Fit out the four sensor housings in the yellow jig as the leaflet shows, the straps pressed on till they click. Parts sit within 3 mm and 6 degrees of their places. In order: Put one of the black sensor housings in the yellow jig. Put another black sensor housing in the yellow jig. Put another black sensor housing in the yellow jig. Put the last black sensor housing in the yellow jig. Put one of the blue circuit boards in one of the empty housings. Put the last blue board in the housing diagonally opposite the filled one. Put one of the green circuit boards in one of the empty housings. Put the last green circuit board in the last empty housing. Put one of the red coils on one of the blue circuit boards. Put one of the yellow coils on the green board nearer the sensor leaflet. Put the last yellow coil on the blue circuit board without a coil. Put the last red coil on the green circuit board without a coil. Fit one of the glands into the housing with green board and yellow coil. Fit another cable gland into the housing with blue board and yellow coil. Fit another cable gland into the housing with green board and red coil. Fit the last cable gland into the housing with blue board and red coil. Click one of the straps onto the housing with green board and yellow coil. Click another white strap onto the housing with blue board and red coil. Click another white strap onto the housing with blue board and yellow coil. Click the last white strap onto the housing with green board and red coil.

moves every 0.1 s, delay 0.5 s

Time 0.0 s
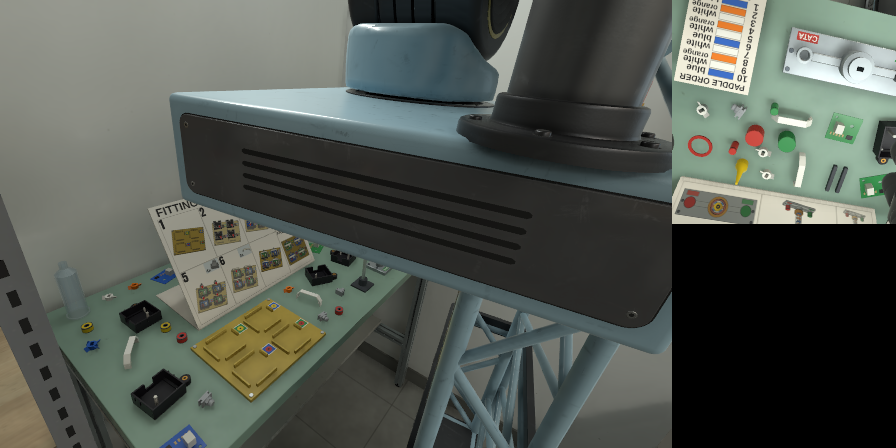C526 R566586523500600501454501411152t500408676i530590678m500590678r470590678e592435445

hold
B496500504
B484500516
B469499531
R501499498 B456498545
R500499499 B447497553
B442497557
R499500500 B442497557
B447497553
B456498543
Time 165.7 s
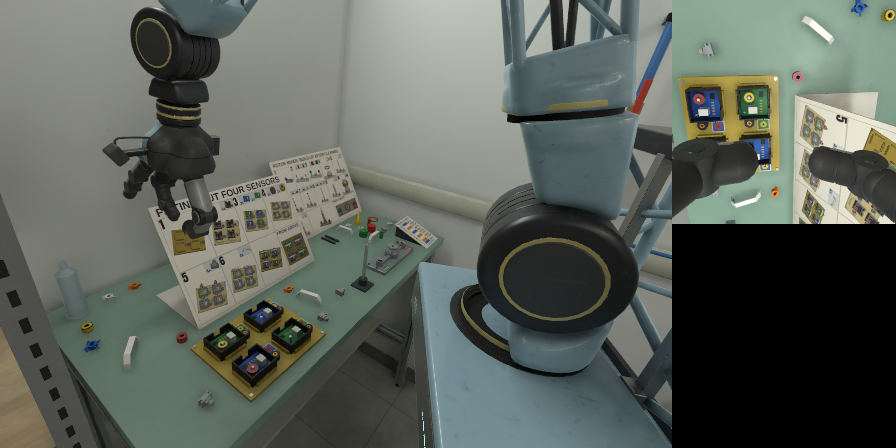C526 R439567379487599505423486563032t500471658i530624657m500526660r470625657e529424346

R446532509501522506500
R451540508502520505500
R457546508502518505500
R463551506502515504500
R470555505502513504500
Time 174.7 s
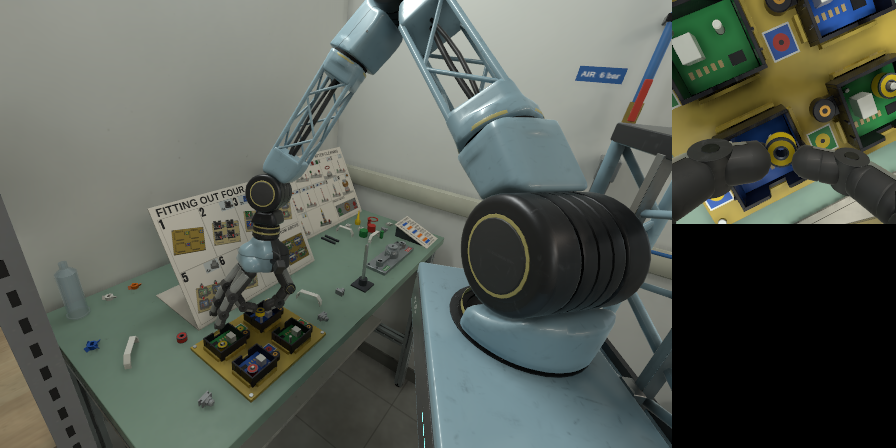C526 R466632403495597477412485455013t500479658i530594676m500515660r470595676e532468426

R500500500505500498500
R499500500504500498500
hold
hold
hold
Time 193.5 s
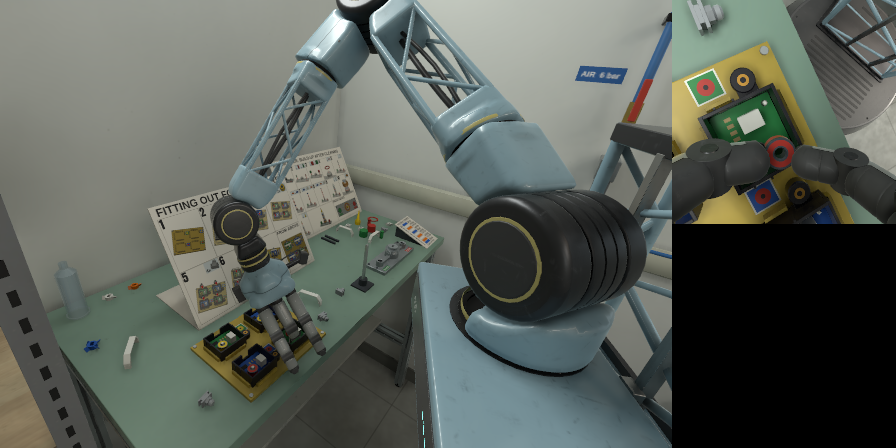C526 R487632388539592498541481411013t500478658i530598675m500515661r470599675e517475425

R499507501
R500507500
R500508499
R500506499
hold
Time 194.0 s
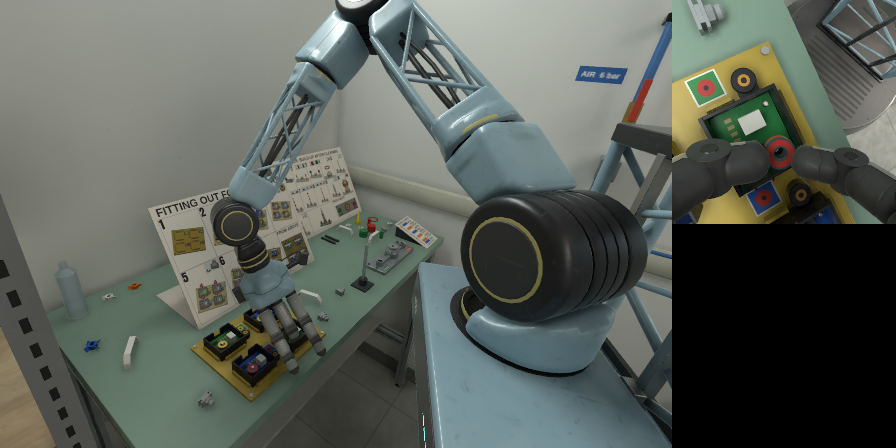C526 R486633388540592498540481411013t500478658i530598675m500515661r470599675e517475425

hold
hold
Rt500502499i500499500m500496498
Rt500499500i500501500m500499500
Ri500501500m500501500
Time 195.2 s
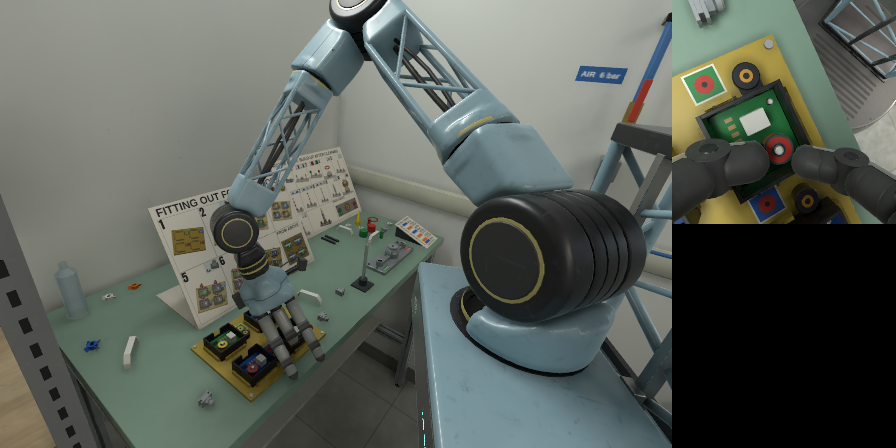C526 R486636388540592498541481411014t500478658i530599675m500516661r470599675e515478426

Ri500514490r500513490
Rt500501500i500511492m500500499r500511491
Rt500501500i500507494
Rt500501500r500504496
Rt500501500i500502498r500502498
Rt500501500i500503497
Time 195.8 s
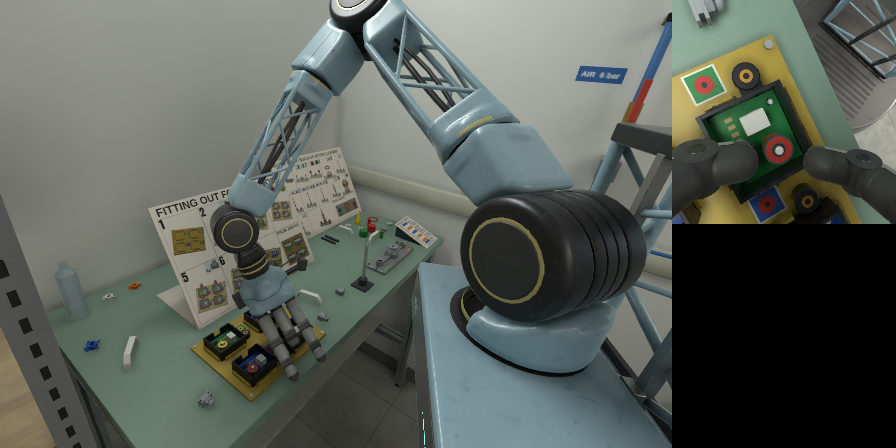C526 R486636388540592498541481411029t500471658i530613666m500523661r470613667e515478426

Ri500503497
R499493499500501501500t500496500i500505496m500505500
R497479497500502501500i500503497
R492473490499506502500t500497500
R483479481498512504500t500500501i500505496m500501500e510487496
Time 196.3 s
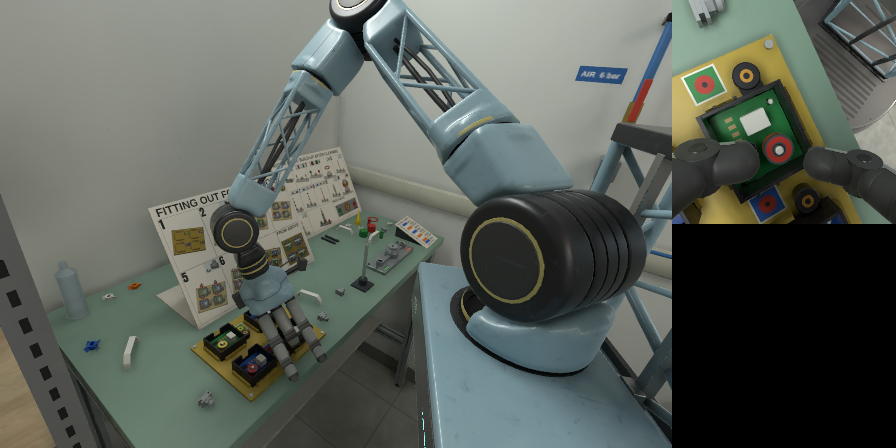C526 R486636388540592498541481411028t500472658i530621661m500523660r470624657e515478426

R477489476498516505500t500501500i500503497e504495498
R475495474499517506500e498498497
R476498473499518506500i500505496
R476500472499518506500i500505496
R476501473499517506500
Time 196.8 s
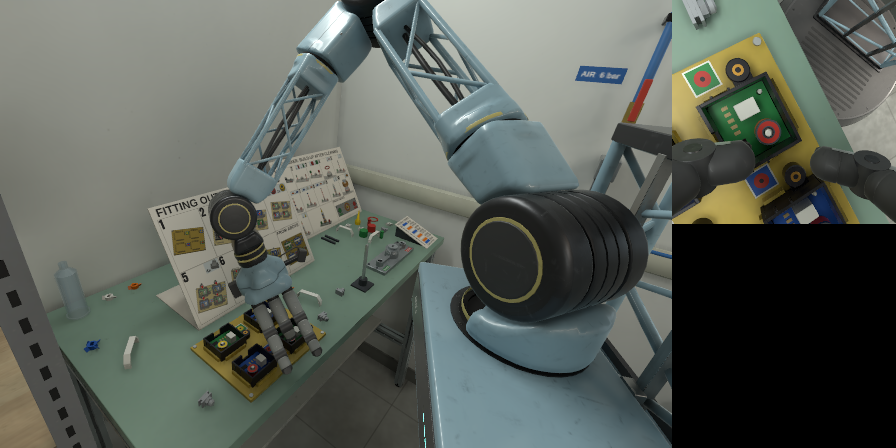C526 R484628385537593495535481408035t500469658i530619662m500528660r470624657e518472424

R476500473500517507500i500503497
R476500472501518507500
R476500472501518507500
R476502472501517506500
R477505472501517506500
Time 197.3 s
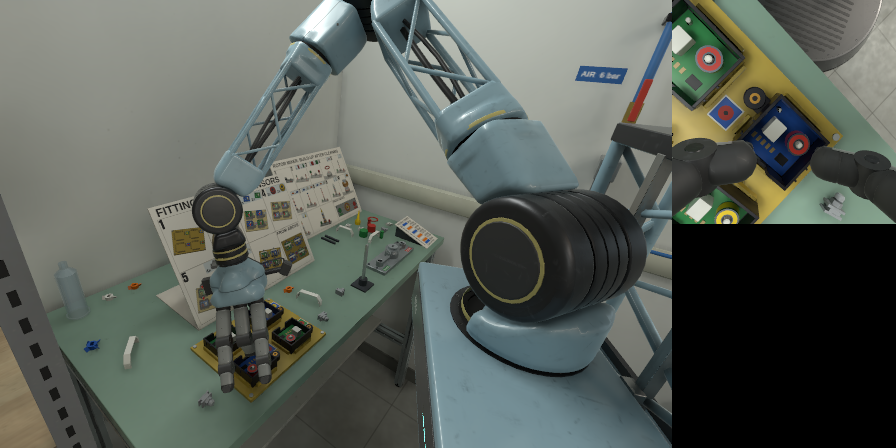C526 R470626372524596485507483402034t500470658i530623659m500528660r470624657e516470421

R480512476501515506500
R487520484501510504500e472503477
R493519493501505502500e479507487
R498510499
R500502500
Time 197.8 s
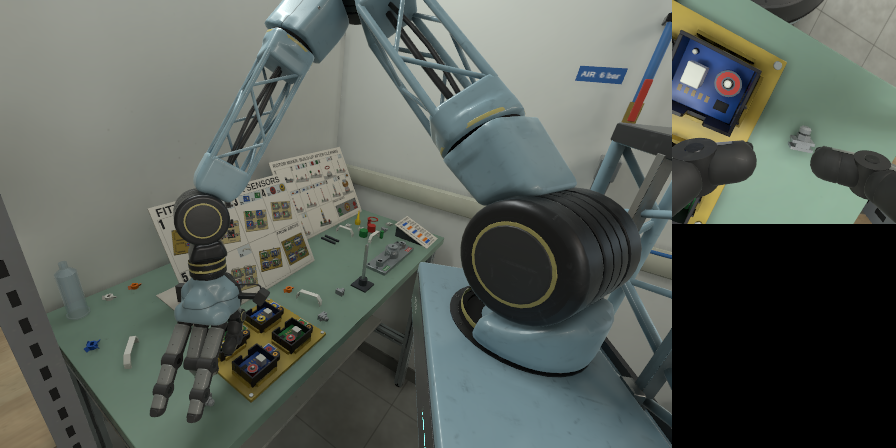C526 R457627358508598482477484404034t500470658i530625657m500528660r470624657e507465411

hold
hold
R500509500
R501517500
R500520500
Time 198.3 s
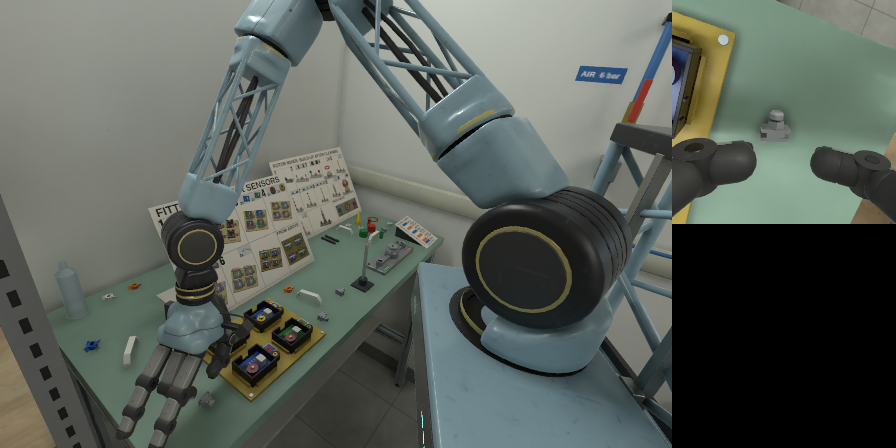C526 R451634352502599483466484407034t500470658i530625657m500528660r470624657e495466401

R500517500
R501510500
hold
R500500500
hold
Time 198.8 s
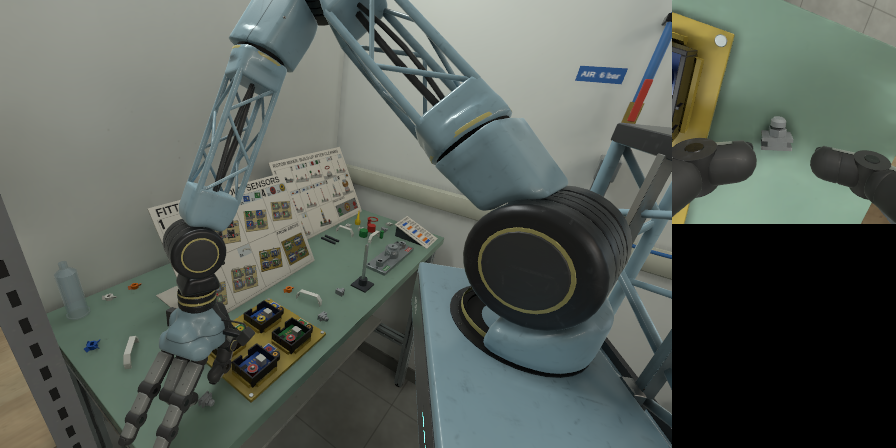C526 R451639352502599483466484407034t500470658i530625657m500528660r470624657e492468401

Rt500502500m500498500
Rt500505500m500495500
hold
Rt500504500m500495500
Rt500503500m500495500
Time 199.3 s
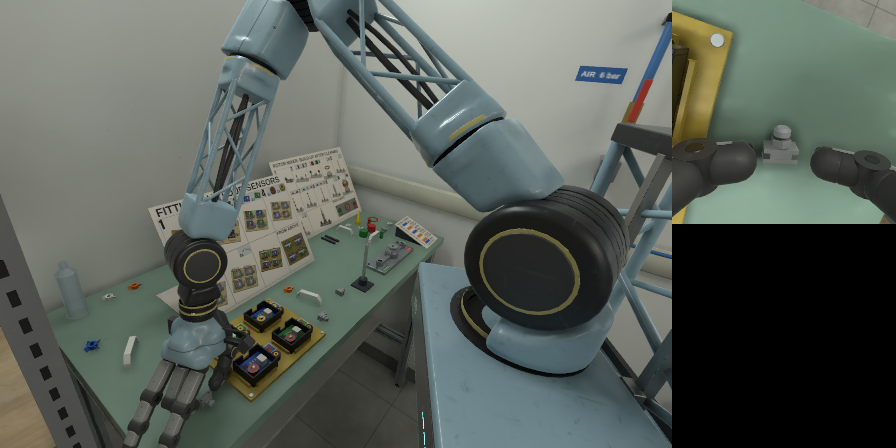C526 R451642352502599483466485407034t500470658i530625657m500528660r470624657e488471399

Rt500503500m500495500
Rt500503500m500495500
Rt500504500m500495500
Rt500504500m500495500
Rt500500499m500498499
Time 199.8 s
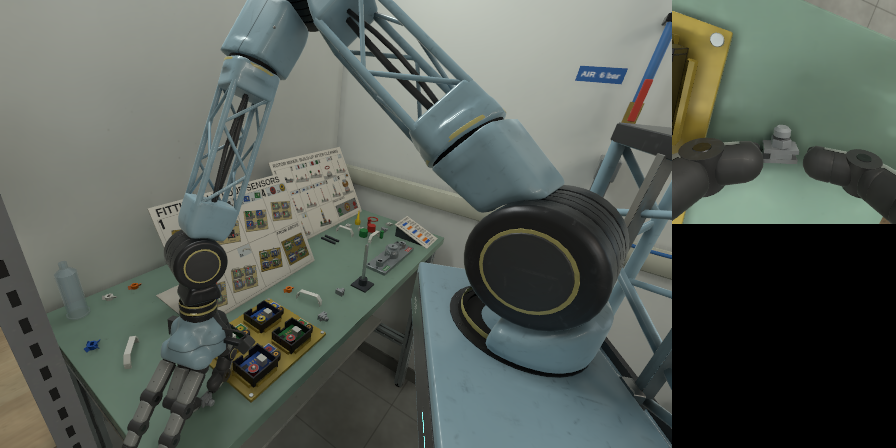C526 R451642352501599483466484407024t500475658i530625657m500522660r470624657e488471399

Rt500501498i500495504m500495497r500496504
Rt500502498i500493506m500494496r500493506
Ri500493506r500493506
Rt500504499i500492506m500493497r500492506
Ri500492506r500492506
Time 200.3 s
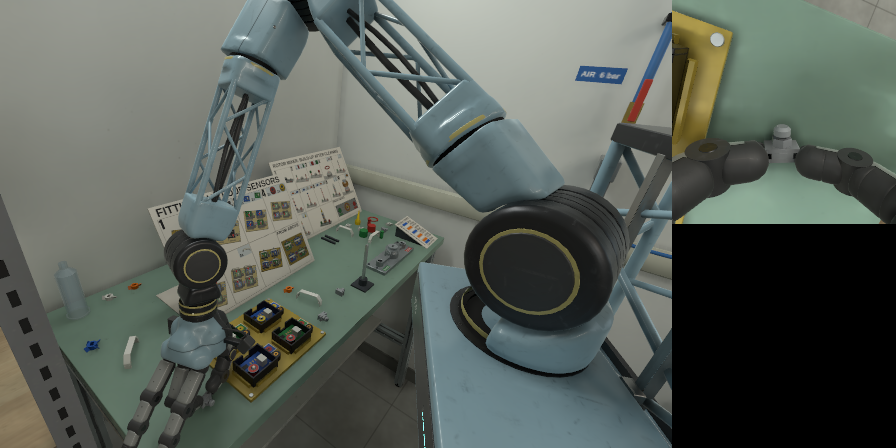C526 R451642352501599483466484407017t500478659i530625657m500518661r470624657e488470399

Ri500492506r500492506
Rt500504498i500492505r500492505
Ri500492505r500492505
Ri500492505r500492504
Ri500492505r500492504
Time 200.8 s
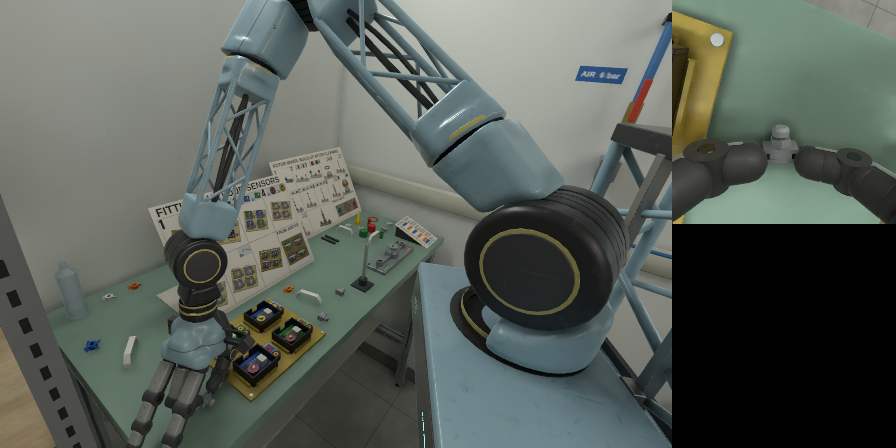C526 R451642352501599483466484407017t500477658i530615664m500517660r470616664e488470399

hold
Rr500493503
R500498500500501500500
R500486501500503500500
R500473503500506500500
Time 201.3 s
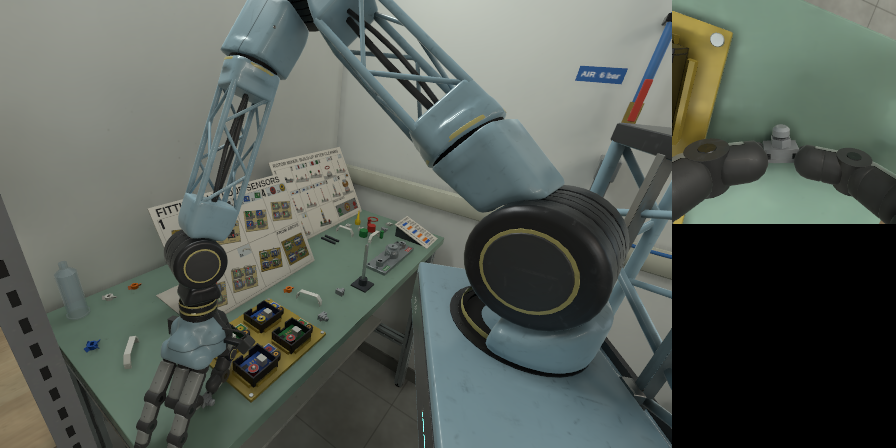C526 R451642352501599483466485407017t500477658i530603672m500517661r470603672e488470399

R500469507500517500500
R499474511500528500500
R497485514500536500500
R498494515500539500500
R498499516500540500500
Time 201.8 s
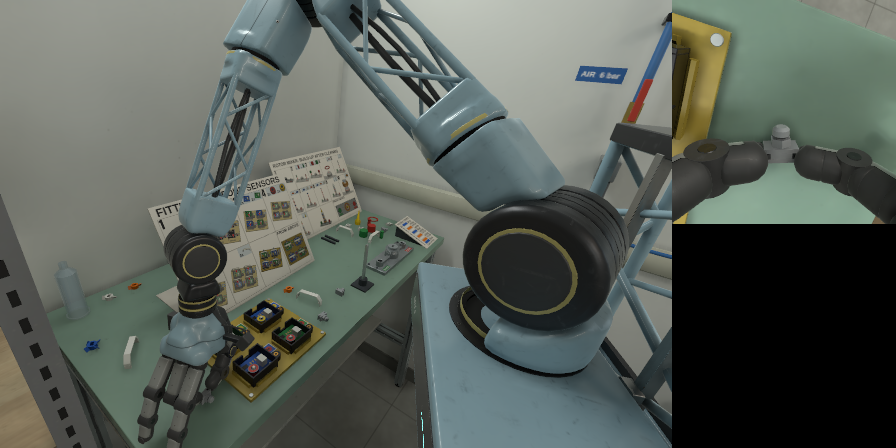C526 R451638352501599483463485408017t500477658i530599675m500517661r470595676e490469399

R498500516500541500500
R498500515500541500500
R498500515501540500500
R497500515501540500500
R497499515501540500500
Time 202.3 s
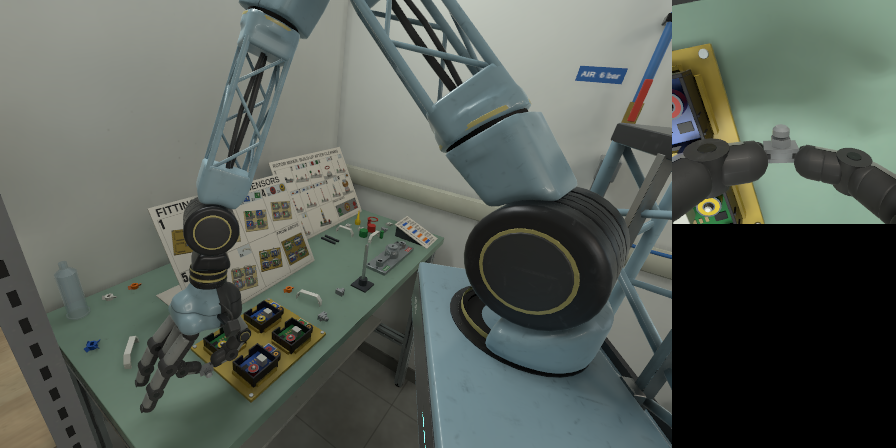C526 R451629359491599485419484443016t500477658i530599675m500517661r470595676e498456391

R497499516501540500500
R497500515501540500500
R497500514501540500500
R497500515501540499500
R497500514501538499500
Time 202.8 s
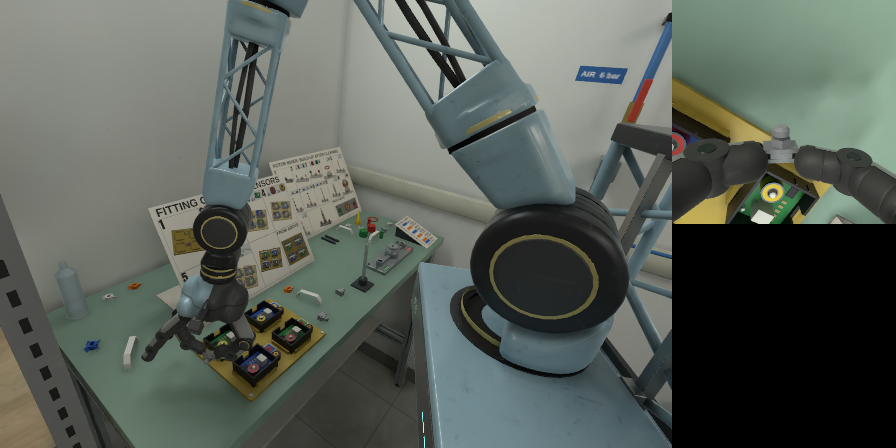C526 R449629368483598494402484514016t500477658i530599675m500517661r470595676e493450375

R497501513501537500500
R497501513501536500500
R496500513501536499500
R496500514501537499500
R496500514501539499500
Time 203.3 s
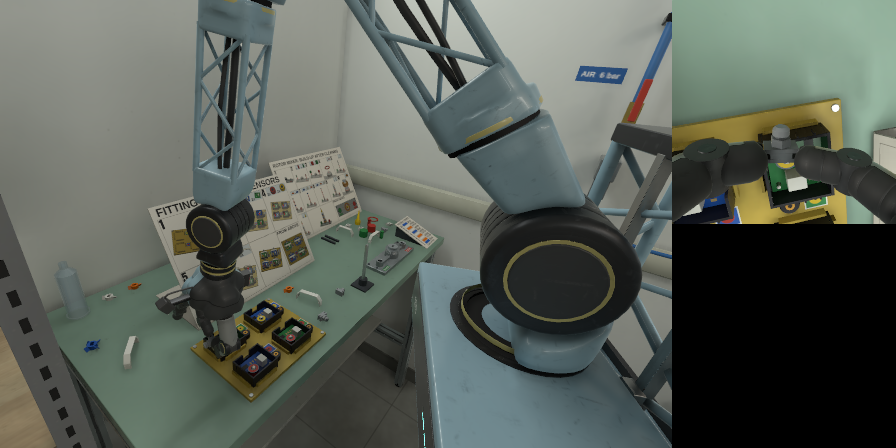C526 R448629376484599507438485577016t500477658i530599675m500517661r470595676e487449361

R496500515501540500500
R496502514501538500500e483514473
R496507511501529499500t500504499m500492496e483516482
R498511508501519499500e484516490
R499509504500509500500e490511494
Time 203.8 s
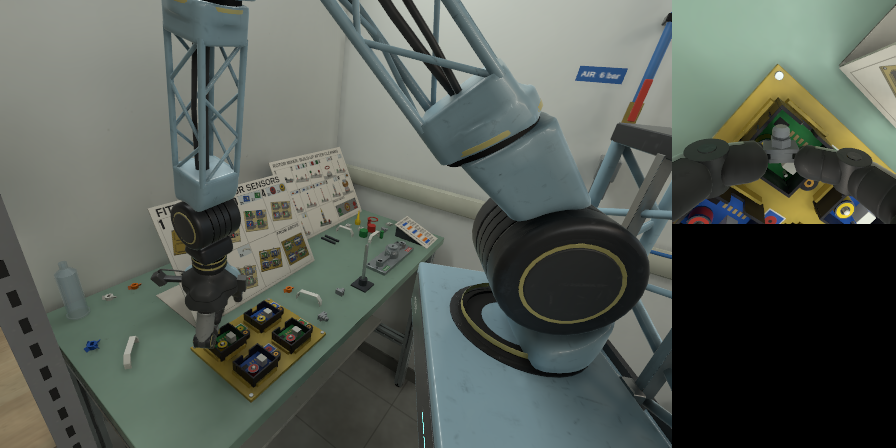C526 R447629384492599515501485599016t500477658i530599675m500517661r470595676e481451348

R500503501500503500500e496504497
R501500500501500500500
hold
hold
R501499500495502502500
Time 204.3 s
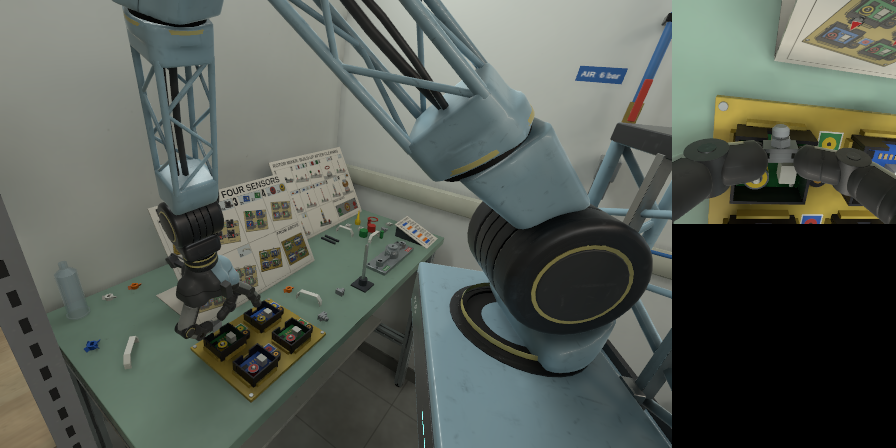C526 R445632390502599517552485584016t500477659i530599675m500516660r470595676e472458338

R501499501491505505500e513490543
R501499503489506506500e516490548
R500500501493504504500
R499502500
R499505499499500501500
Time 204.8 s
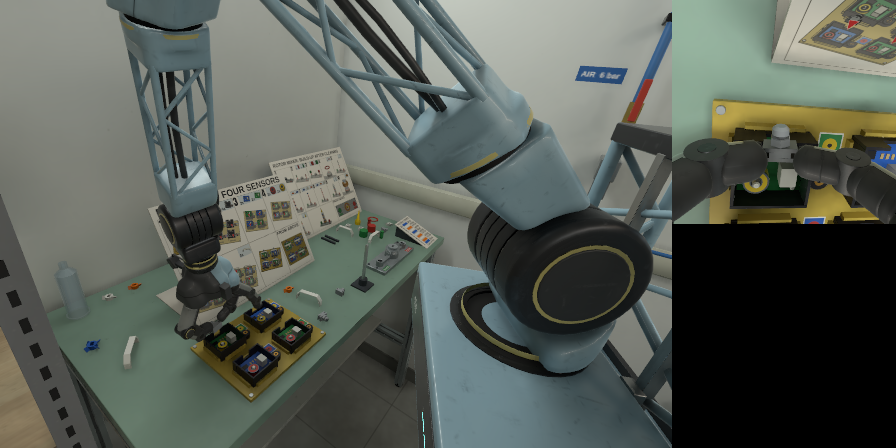C526 R445632390501599517552485584016t500477659i530599675m500516660r470595676e471459337

R500506500
R501504501
hold
hold
hold
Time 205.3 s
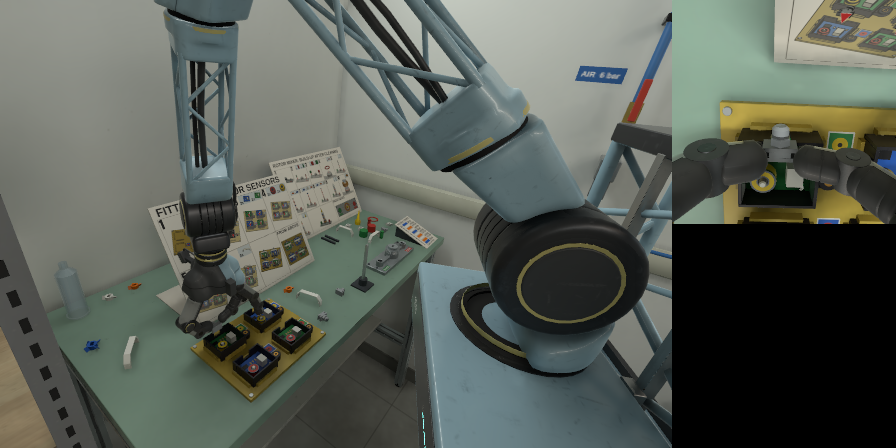C526 R445633390496600506559497581016t500477659i530599675m500516660r470595676e476456352

R500497500
R500494500
R500494500
hold
hold
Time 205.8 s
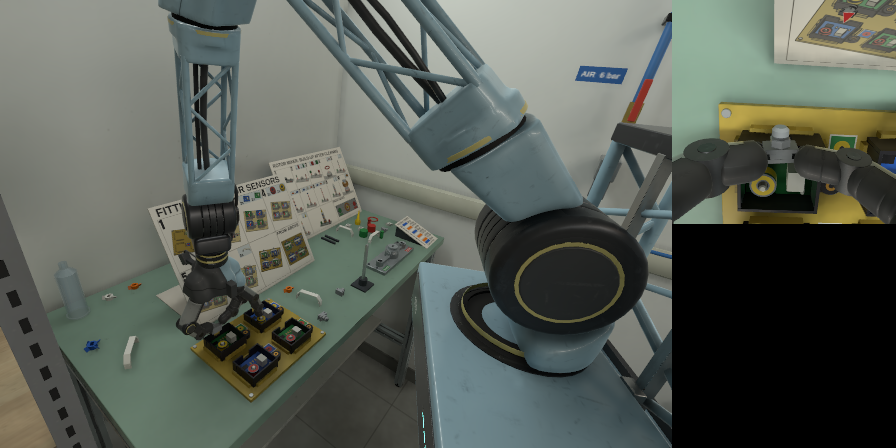C526 R446634391495600506558498581016t500477658i530599675m500517661r470595676e476457355

hold
R501501500502501499500
R501504501504501498500
R500508500
R500510500
R500507500
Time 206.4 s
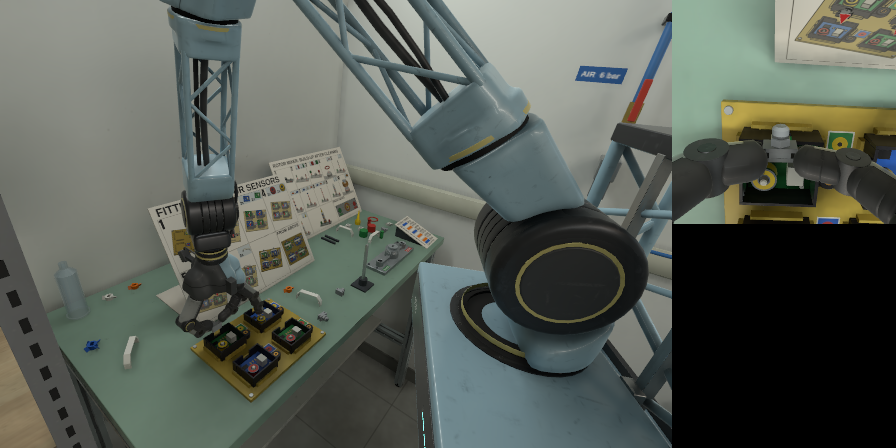C526 R445632390495600506558498581016t500477659i530599675m500516660r470595676e477456353

hold
R500501499500500500500
hold
hold
hold
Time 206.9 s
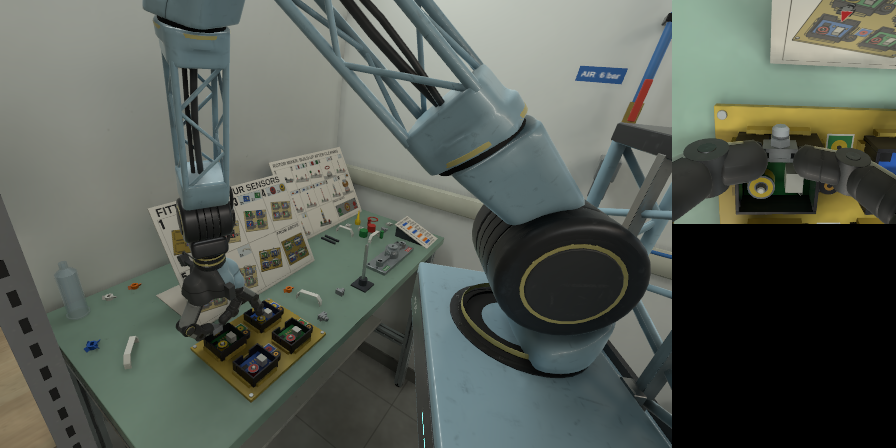C526 R446635391497600509559494580016t500477659i530599675m500516660r470595676e474459350

hold
hold
hold
hold
hold
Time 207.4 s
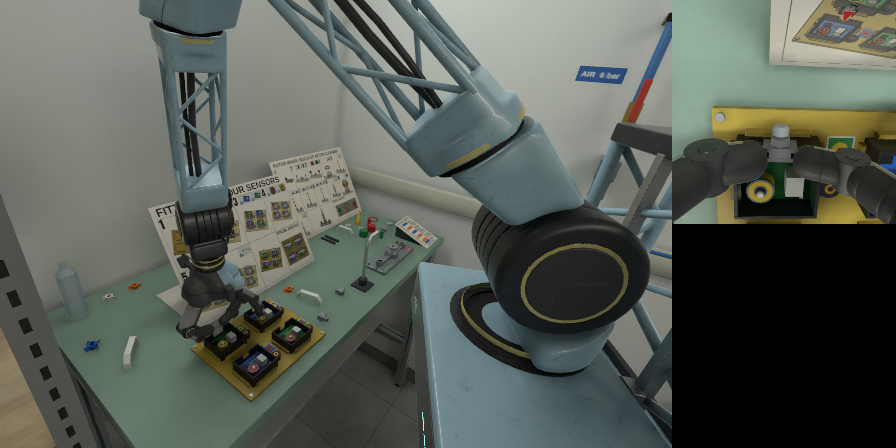C526 R446635391498600510559493580016t500477659i530599675m500516660r470596675e473459349

Rt500503499m500496498
Rt500501500m500499500r500499500
Rt500499500m500501500r500500501
Rr500501500
Rt500498500m500502500r500499500
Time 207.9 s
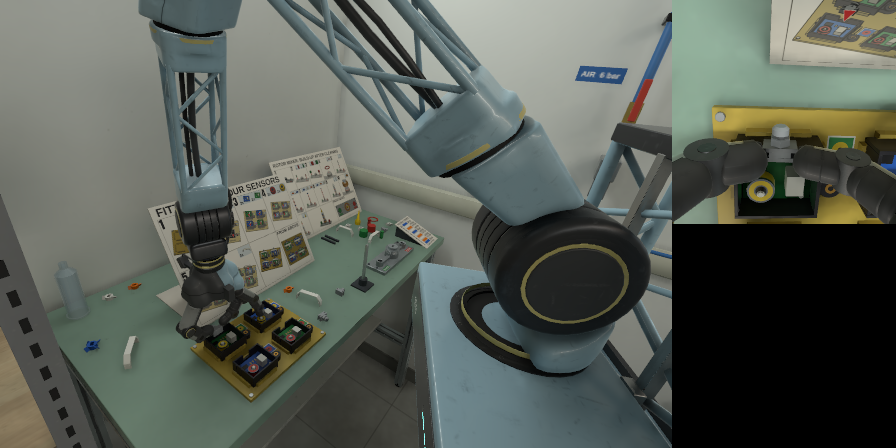C526 R446635391498600510559493580016t500477659i530599675m500516660r470596675e473459349

Rt500498500m500502500r500499500
Rt500495500m500505500r500499500
Ri500512493m500507500r500507496
Rt500498499i500515491r500516491
Rt500500499i500514491r500522487
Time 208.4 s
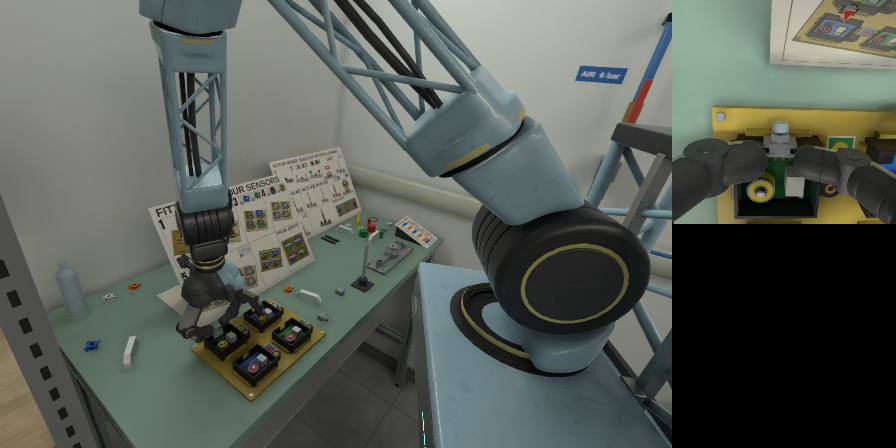C526 R446635391498600510559493580017t500476659i530599675m500517660r470598675e473459349

Rt500501499i500511492r500519487
Ri500509493r500512491
Ri500509493
Ri500506494r500505496
Ri500504496
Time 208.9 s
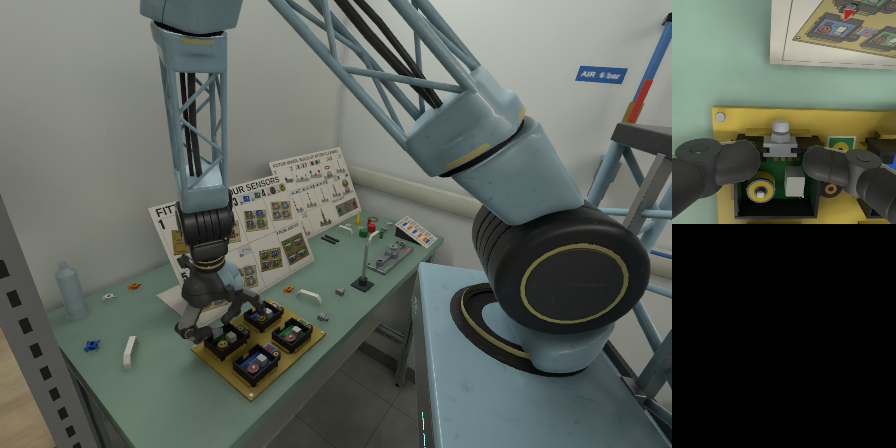C526 R446636391498600510559494580028t500472659i530608670m500523661r470604671e473459349

Ri500505496
Ri500503497
R500495500t500498500i500504496m500503499
R500482500t500497500
R503471506
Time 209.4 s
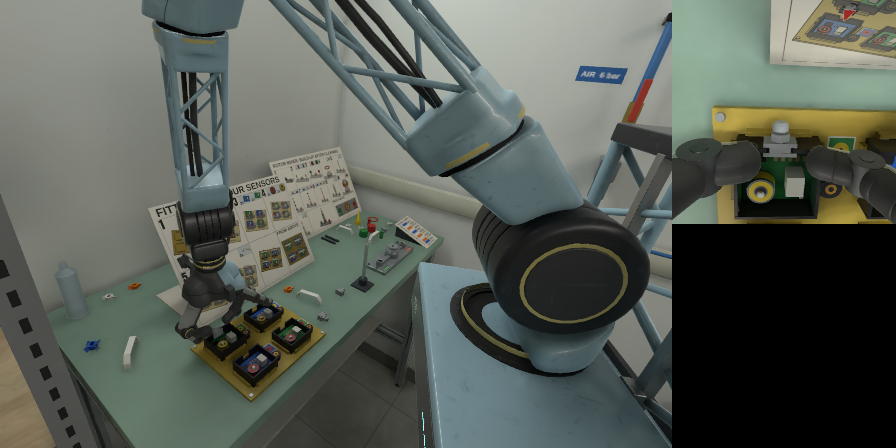C526 R446636391497600509559494580029t500473658i530621661m500525661r470624658e473459350

R510466522m500501500
R516472539
R521485551
R523496557
R524500559
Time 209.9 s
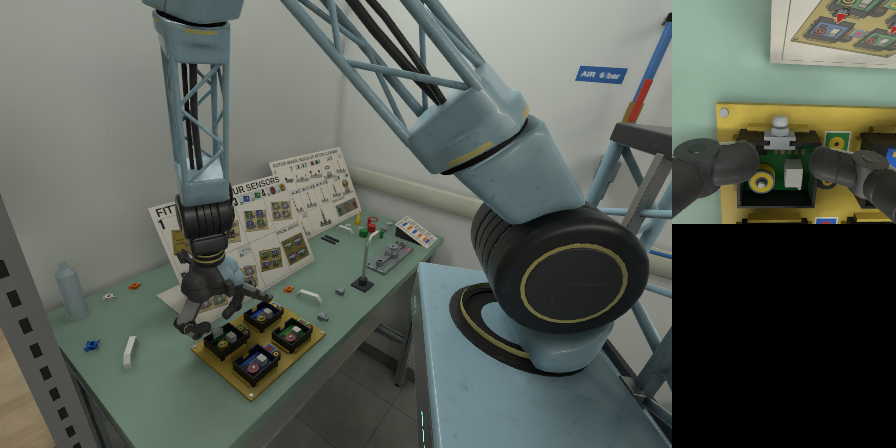C526 R446631391497600509559494580032t500471658i530625657m500527660r470623658e475457348

R525500559500502500500
R527500557501505500500
R528500556501507500500
R530501554501510500500
R532500554501514500500
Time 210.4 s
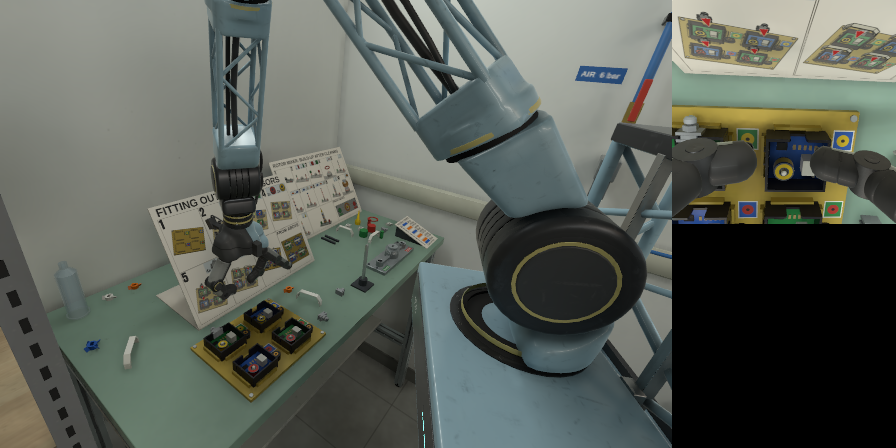C526 R456621414497600509559494580034t500470658i530625656m500527660r470623658e484450357

R534500553501518500500
R535500551502520499500
R537500551502523499500
R538500549502526499500
R540500549502529499500
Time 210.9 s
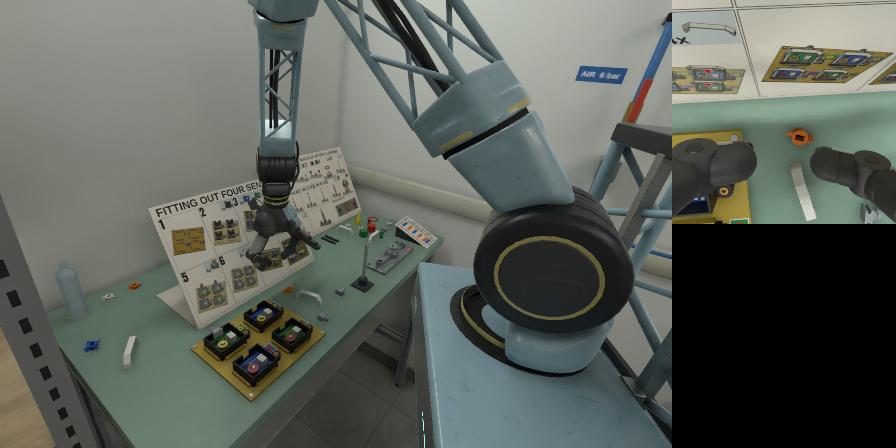C526 R472622443499599510569494572034t500470658i530625656m500527660r470623658e490453377

R540500549502529499500
R540500549502529498500
R540500549502529498500
R539500548501529498500
R540500548501529498500
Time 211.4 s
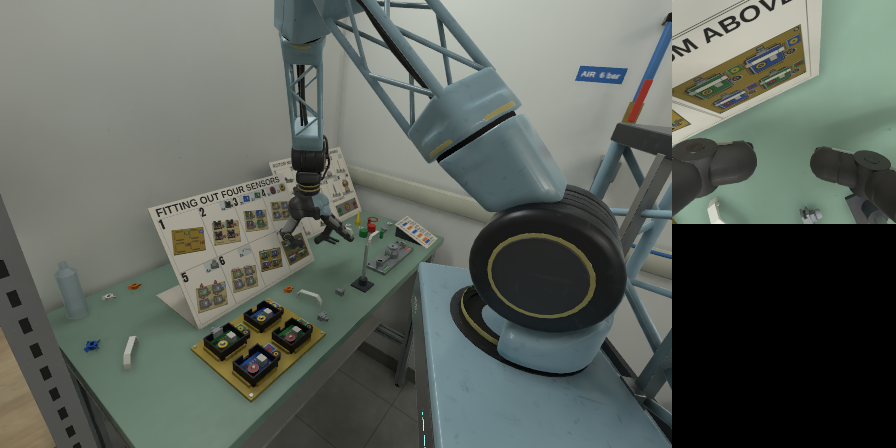C526 R493622470504599511592492538034t500470658i530625656m500527660r470623658e491460390

R540500549501529498500
R540500549501529498500
R541500550501529498500
R541501550501529498500
R541501549501529498500
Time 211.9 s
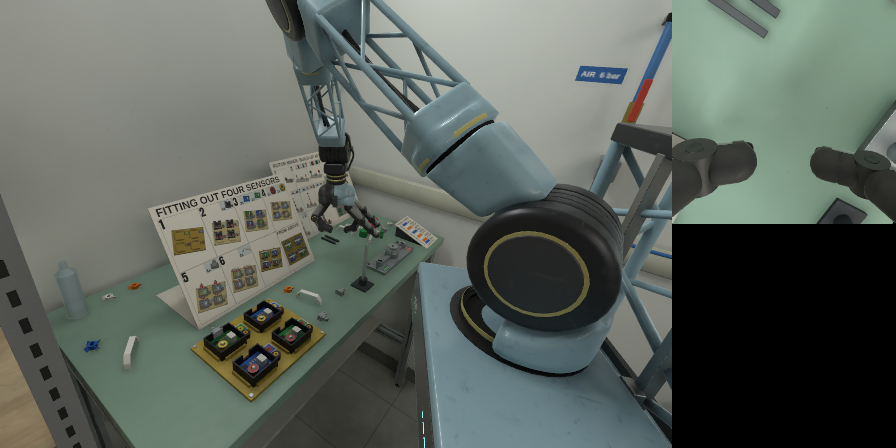C526 R515621495512599508598489485034t500470658i530625656m500527660r470623658e488474403

R541500549501529498500
R541500549501529499500
R539505548500528499500
R536517543500525499500
R528527534500520499500
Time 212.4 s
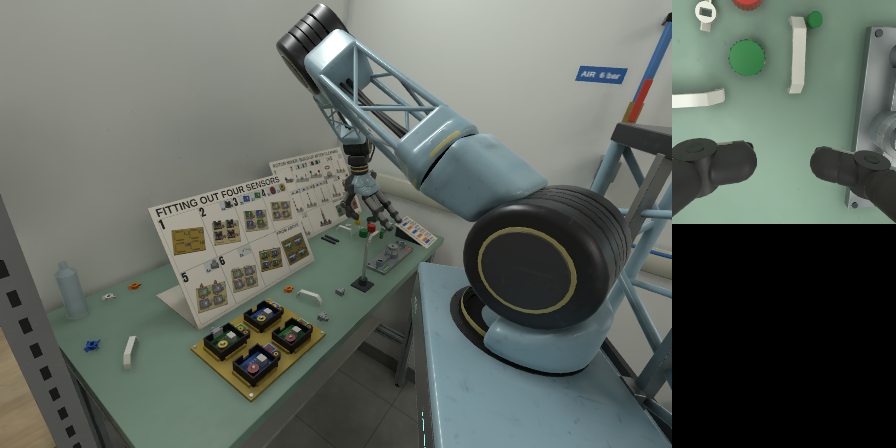C526 R537622520518598500575486436034t500470658i530625656m500527660r470623658e492495421

R516530519501511500500
R506524507502504501500
R500513501
R500503500
hold
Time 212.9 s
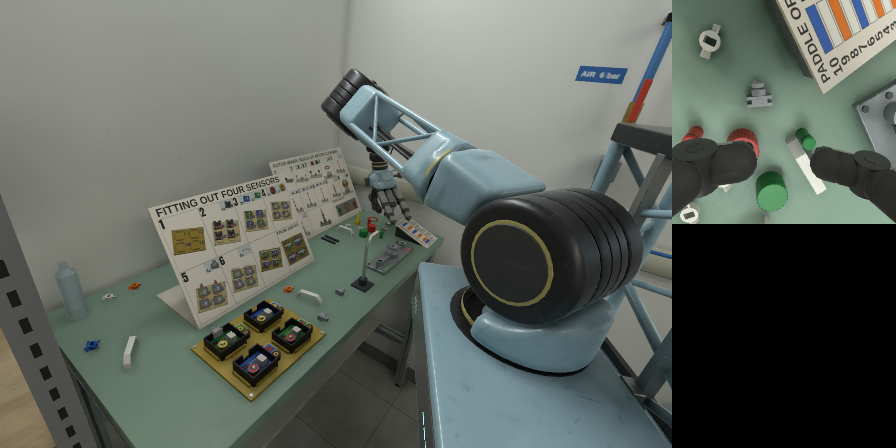C526 R558626543519598489534483408034t500470658i530625656m500527660r470623658e513519442

hold
hold
hold
R499499500
hold
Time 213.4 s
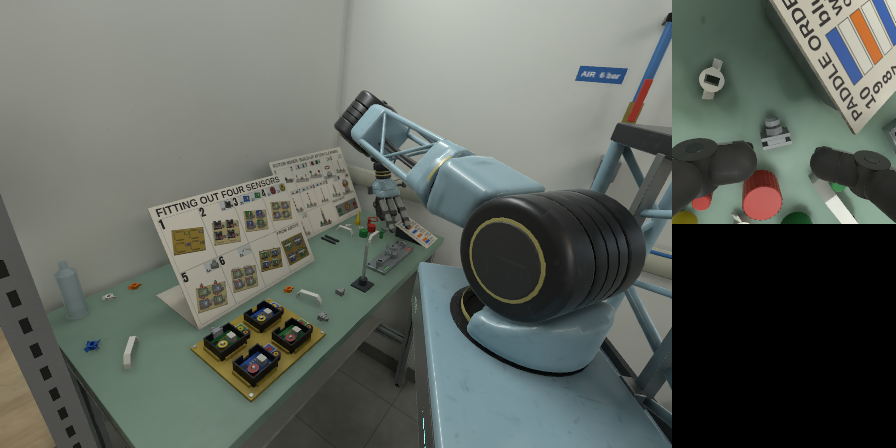C526 R561634546518598489528484405034t500470658i530625656m500527660r470623658e521529448

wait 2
R499502500501499497500
R499504499502499494500
R499508499502499494500
R500512499501499495500
R501517499501499497500
